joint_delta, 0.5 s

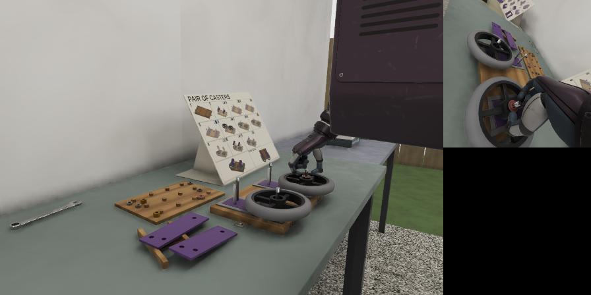R joints 87 82 -119 109 112 -31 -54, 381 -286 65, 0 0 -100, 51 86 0, 17, tips 14 18 91, 14 60 92, 5 37 62, -8 35 54, -18 33 50. Torso joints 709. Base. Camera -80 389 307, 75 -63 -21, -64 -77 1

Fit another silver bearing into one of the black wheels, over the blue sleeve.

R502505501507494497506501t500500500i500500500m500500499r500499501l500500500 B500500500
